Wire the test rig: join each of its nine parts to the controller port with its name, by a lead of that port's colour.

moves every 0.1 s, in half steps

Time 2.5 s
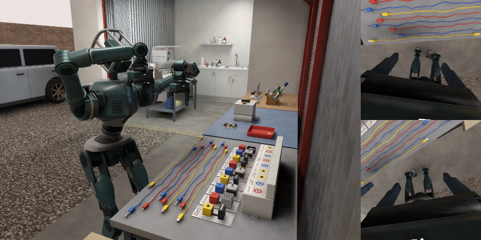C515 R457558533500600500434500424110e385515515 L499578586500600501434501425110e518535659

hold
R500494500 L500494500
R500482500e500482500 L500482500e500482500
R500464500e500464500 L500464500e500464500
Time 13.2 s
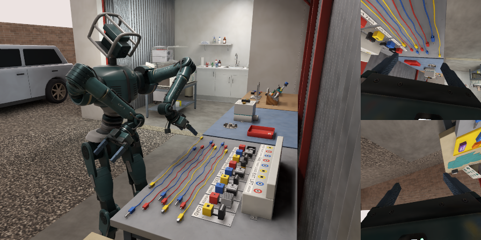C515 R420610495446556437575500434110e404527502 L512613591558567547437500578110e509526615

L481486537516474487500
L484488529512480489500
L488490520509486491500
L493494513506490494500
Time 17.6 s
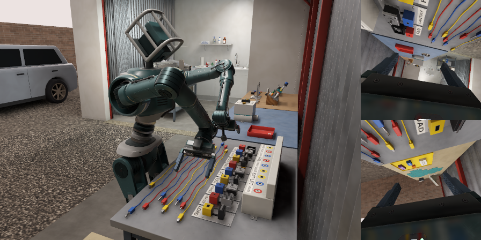C515 R509610461465556425591500458110e491527462 L565610584534556575409500541110e561528597

R496546502500500500460 L498546505500500500460
R494572501500500500460 L497572508500500500460
R490586498500500500460e516568497 L499586512500500500460
R485592496500500500460e507582490 L495590519500500500460
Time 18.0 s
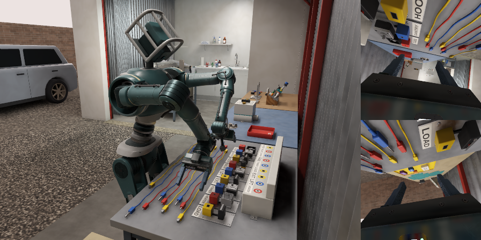C515 R507626461465555424591500458077e495538463 L565626586534556576409500541077e562538594

R483584492502500499460e497580488 L496584521500500500460
R483568490502500499460e486566484 L496568521500500500460e508562509
R483550490502500499461e488534488 L495550519500500500461e507552516
R489528494e493520494 L499528512
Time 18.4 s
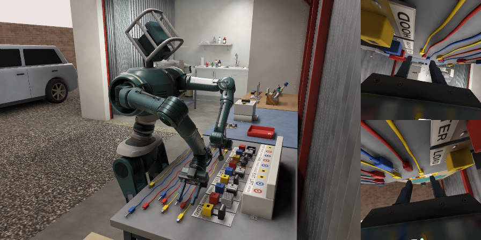C515 R504639459465556425591500458041e494551460 L564639591534556576409500541041e563550595

R497512497 L500512504
L501504502
R500500500
hold
hold
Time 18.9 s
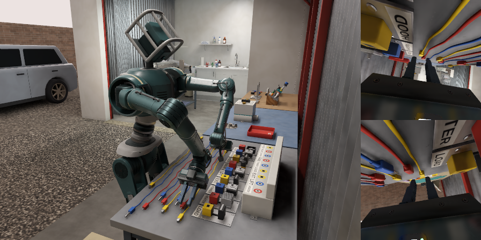C515 R504640459465556425591500458025e493553460 L564640591534556576409500541025e563552596

hold
R499502492500500500497 L503502507500500500497
R495504483e484510488 L505504517
R490508472e470516476 L510508528500502500500e507506525
R487514466500498500500e463524475 L513514534e512518538
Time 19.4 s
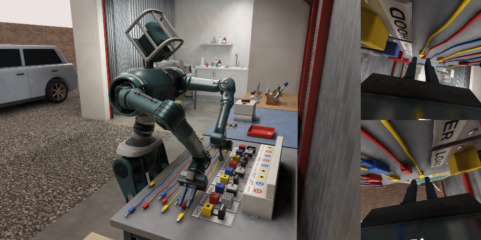C515 R503640456465556425591500458022e490554457 L565640593534556576409500541022e564552598

R490520467e466526478 L512520532e509520535
R492522473e477522486 L509522526e506522528
R494520481e486518493 L509520520e504522524
R494518487e489516496 L506518513e503524523
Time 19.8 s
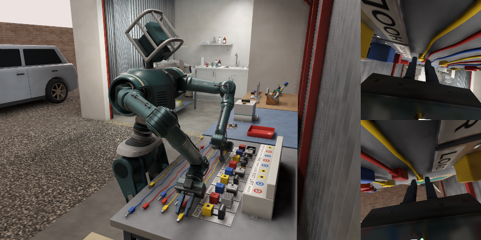C515 R500645449466556425591500459022e484559454 L567645600534556576409500542022e566557605

Re492512497 L503510507
hold
R500500500
R500500500500500500479 L500502500500500500479
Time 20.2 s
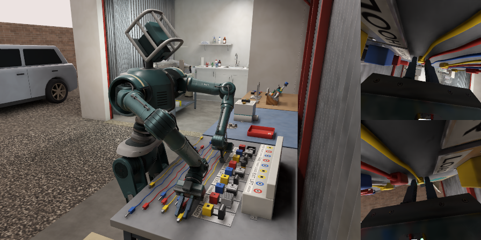C515 R500646449466556425591500459022e483560454 L568646601534556575409500542022e566559607

hold
hold
hold
hold
hold
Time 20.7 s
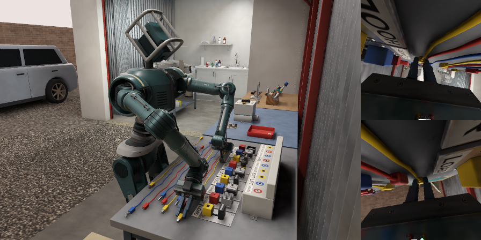C515 R500646449466556425591500459014e483560454 L568646601534556576409500542014e566559606

R505474502 L507480495
R514446507 L510458489497500499500
R527422517504500498500 L516438482490500502500
R536412528509500496500 L520432480482500508500
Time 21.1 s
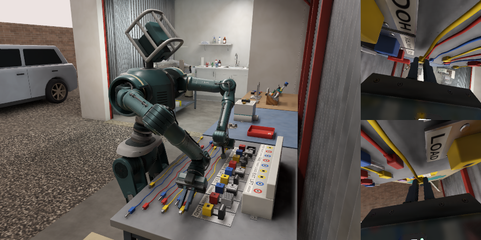C515 R503637450466557425591500459014e482555452 L570639599534558574409500542014e567552609

R548414540516500493500 L524440481474500511500
R557422551522500490500e503450503 L527452482471500513500
R566432561527500488500e510454509 L529462481469500514500
R570442565531500486500 L529466481469500514500
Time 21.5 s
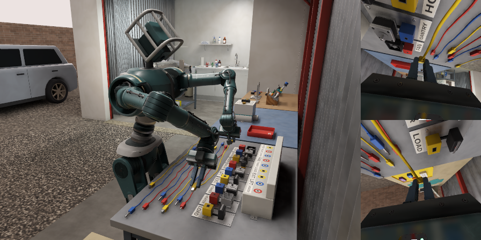C515 R513621459470568433591500459014e483544453 L575628595529573562409500542014e568541622

R572448569533500486500 L531468480469500514500
R576452574535500485500 L532468479467500514500
R576460578535500485500 L535472480469500514500e491480554
R573466582535500485500 L535472480469500514500
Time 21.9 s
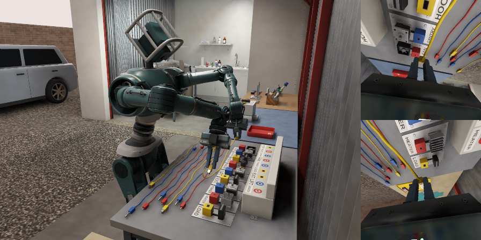C515 R531609476480587455591500459014e487540455 L582621590518589541409500541014e567536634

R569472588537500484500 L537474479468500512500
R567478593537500484500e530498524 L537476479468500512500
R566484600537500484500e534500529 L539476479469500514500
R561490604537500484500 L539478479469500514500
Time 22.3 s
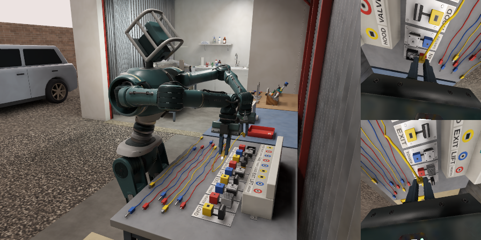C515 R546604495491597479591500459014e493539461 L590616586509598520409500541014e565536643

R556498607537500484500 L539480479469500514500
R552502608537500484500 L539480481468500512500
R547508613537500484500 L541480480468500512500
R545512612537500484500e527528527 L541482478469500514500
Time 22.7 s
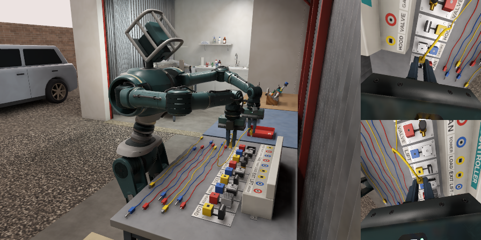C515 R556604515501600502591500459014e500545466 L597612582500600500409500541014e564539648

R542516610537500484500 L541484478469500514500e500516504
R540518611537500484500 L541484480466500513500e504516498
R538522612536500482500 L543486479466500513500
R536526611536500482500 L541490478469500514500
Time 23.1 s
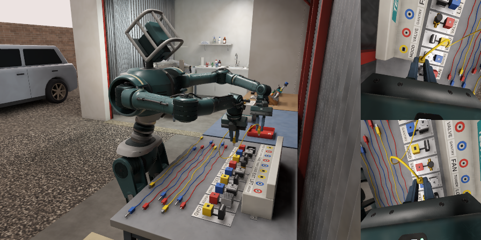C515 R565607539512595528591500459014e505553473 L606608577490597476409500541014e565543648

R536534607533500486500 L544494476469500514500
R534544597527500488500 L544500476470500511500
R529562581520500491500 L546520475474500509500
R521574563512500493500e514550546 L542538477480500509500
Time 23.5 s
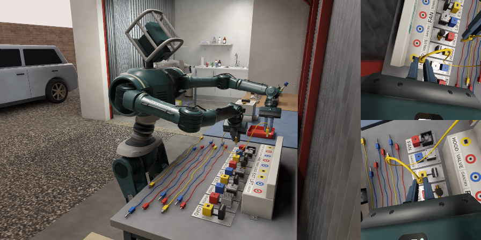C515 R573615561521585548591500459014e510565482 L615608572480587455409500541014e567551640

R513574534 L526548484489500505500
R505564511 L513546494
R498538501 L503530501
R497514499500500500500 L500514500
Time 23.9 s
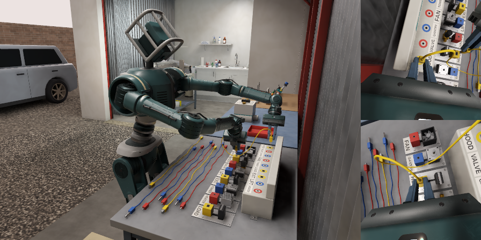C515 R575629567523583551591500459014e510572487 L620617569477583449409500541014e568558633

hold
hold
L501500502
hold
hold
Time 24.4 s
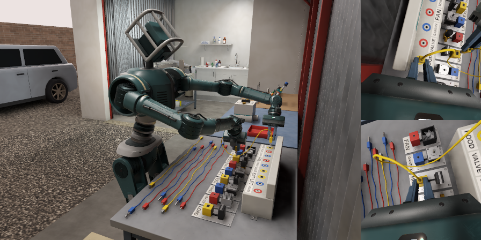C515 R575630567523583551591500459014e510572487 L620618569477583449409500541014e568558633

L500500500
hold
R503506501 L498506496
R505512502 L496514495
R503514503 L496518495
R501514502 L499514498498500501500
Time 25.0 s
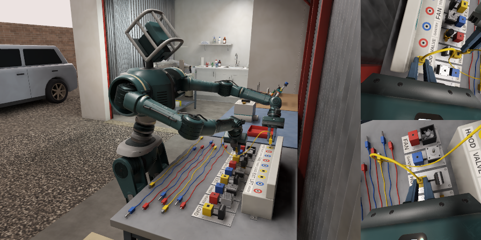C515 R576632568523583551591500459014e510573488 L619621568477583449409500541014e568559633

R500514500 L500512500
R502512499 L500512500
R502512499 L499512498
R500512500 L500512500
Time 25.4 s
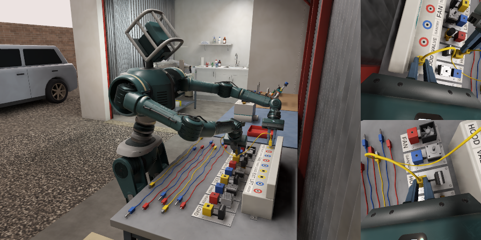C515 R576635568523583551591500459014e510575489 L619623568477583449409500541014e567561632

R500510500 L500510500
hold
hold
hold
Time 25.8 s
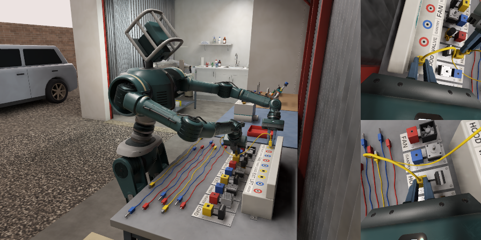C515 R576635568523583551591500459014e510576489 L619623568477582448409500541014e567561632

R500514500 L500518500
R500524500 L500528500
R500532500 L500534500
R500538500 L500542500e498510490
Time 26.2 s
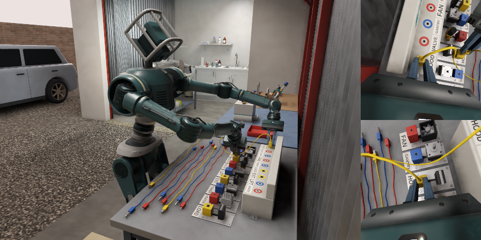C515 R576637568524582552591499459014e510577489 L619624568477582448409501541014e567562631

R500532500 L500542500504500500500
R500530500 L500534500
R500514500 L500516500
R500498500 L500500500
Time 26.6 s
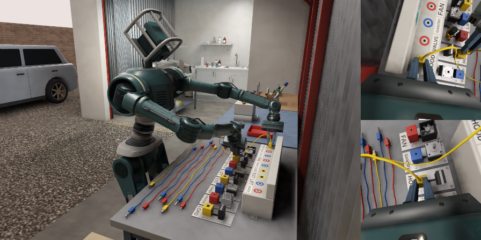C515 R576637568524582552591499459014e509577489 L619625568478582447409501541014e567562631

R500494500 L500496500
hold
hold
R500494500500500500510 L501496502500500500510
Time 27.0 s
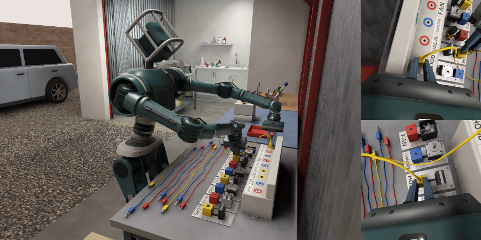C515 R576637568523583551591500459014e510577489 L619625568477583449409500541014e567561631

hold
hold
L500500500
R497492493e500488489 L502490505
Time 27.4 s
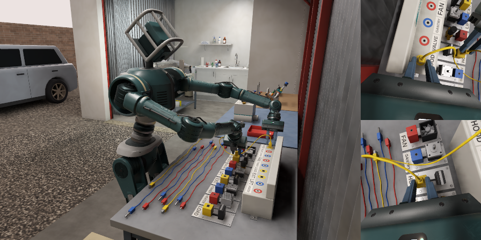C515 R576636568523583551591500459024e510576489 L619625568477583449409500541024e567561631

R491472480 L507472516
R482450464498500501500 L506452534504500498500
R467438449493500503500 L496438550509500496500
R454442439484500507500 L482442554516500493500
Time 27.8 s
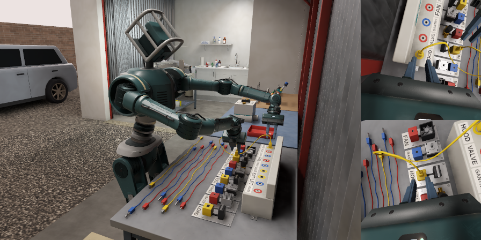C515 R572627561523584549591500459024e508570481 L620616574479585451409500541024e567556638

R442458438474500511500 L463460551526500491500e485446570
R437476440469500514500 L451480543532500488500e481450561
R435486441465500515500 L447490539533500486500e481458552
R437490445464500518500e499452487 L447496534533500486500e481464541
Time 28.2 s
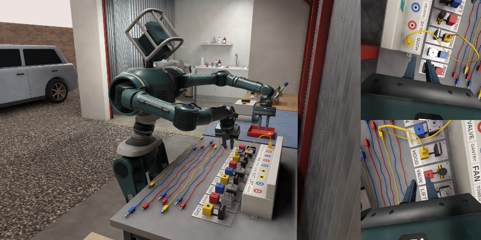C515 R559620548515594531591499459024e505559473 L611610585487595471409501541024e563545652

R439490446466500517500e498456490 L447496534534500487500
R440492443465500515500e499456494 L447496534534500487500
R439496441463500516500 L447500534534500487500e488478518
R441496441464500518500 L447504534534500487500e490476513
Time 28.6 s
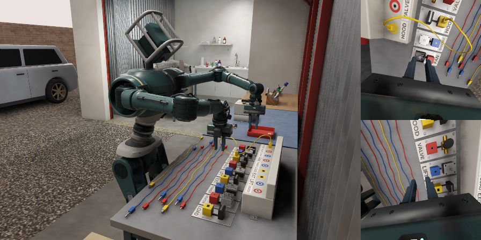C515 R546618537504600506591499459024e505549471 L600609592498600495409501541024e560540657

R445496439466500517500 L447506534532500488500
R446504436465500515500 L446514532532500488500
R448504436465500515500 L450516531534500487500
R450508435465500515500 L450522531534500487500
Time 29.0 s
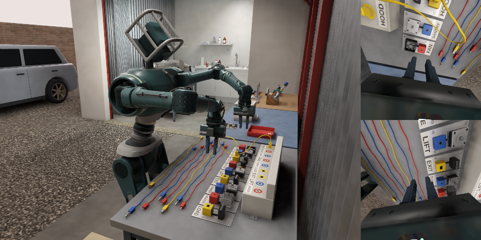C515 R534618524492598481591500459024e504544471 L590611599509598518409500541024e560536658

R453510433465500515500 L450526531534500487500
R455512432465500515500 L452530530534500487500
R457516432465500515500 L455534526533500486500e518500457
R460518433465500515500 L457536526533500486500
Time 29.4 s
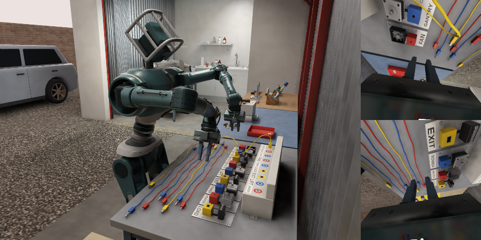C515 R524621509481589458591500459024e504544471 L579617606519589541409501541024e562537652

R460520433465500515500 L457538527534500487500
R456526434465500515500 L460540528534498487500
R455530437467500514500 L463540529534498487500
R452540440469500514500e508526508 L463548531531500486500
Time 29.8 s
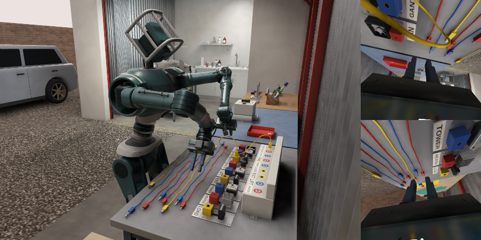C515 R516625497473575440591500459024e504547471 L572624611527576559409500541024e567541640

R448550446474500511500 L462556534527500488500
R452552460484500507500 L467556534520500491500
R461548476493500503500 L476548530512500497500
R475534489 L487534521
